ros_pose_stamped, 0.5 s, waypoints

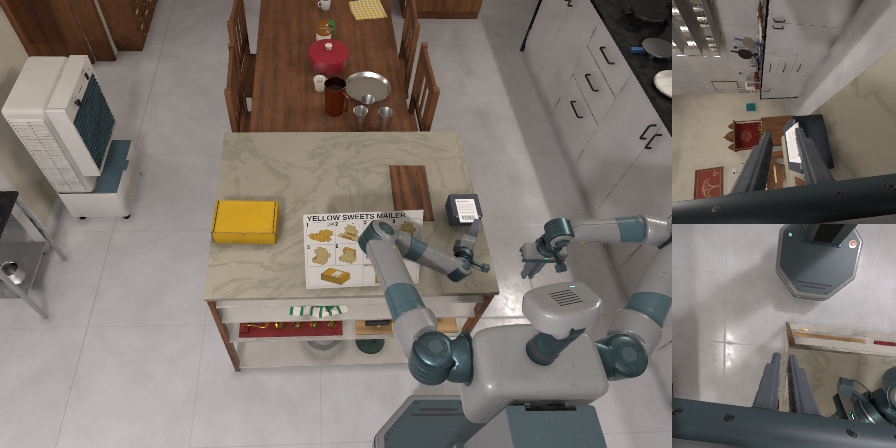R 442 -173 205, 2 0 -100, 2 100 0, 12. L 696 -66 118, 86 -45 -23, -26 0 -96, 36. Base. Camera -362 525 1637, 57 -3 -82, -1 -100 3
right_pose: {position: {x: 0.4420, y: -0.1732, z: 0.2052}, orientation: {x: 0.008, y: 1.000, z: 0.002, w: 0.011}}
right_gripper: {position: 0.0120}
left_pose: {position: {x: 0.6964, y: -0.0663, z: 0.1179}, orientation: {x: -0.448, y: 0.645, z: -0.548, w: 0.288}}
left_gripper: {position: 0.0358}
base: {forward: 0.0000, left: 0.0000, turn_left: 0.000}

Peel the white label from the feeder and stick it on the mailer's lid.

right_pose: {position: {x: 0.4421, y: -0.1730, z: 0.2054}, orientation: {x: 0.008, y: 1.000, z: 0.002, w: 0.011}}
left_pose: {position: {x: 0.7285, y: -0.0644, z: 0.0797}, orientation: {x: -0.449, y: 0.645, z: -0.548, w: 0.287}}
base: {forward: 0.0001, left: 0.0001, turn_left: 0.000}
